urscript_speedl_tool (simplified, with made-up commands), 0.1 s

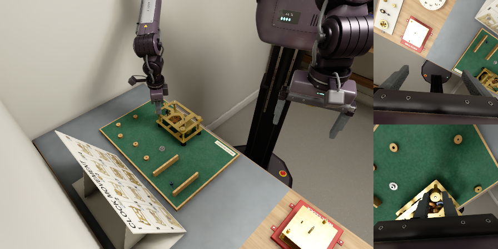R -128 694 776, -1 100 0, -13 0 99, 26. L 258 404 391, 0 100 0, -92 0 38, 110. Base. Camera 811, -1 71 70, 100 2 0

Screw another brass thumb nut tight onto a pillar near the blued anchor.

right: speedl(in_tool([0.008, -0.003, 0.007, 0.00, -0.01, -0.35]), a=5)
right: rq_move(174)
left: speedl(in_tool([0.000, 0.000, 0.000, 0.00, 0.00, 0.00]), a=5)
left: rq_move(0)
set_base([0.000, 0.000, 0.00])
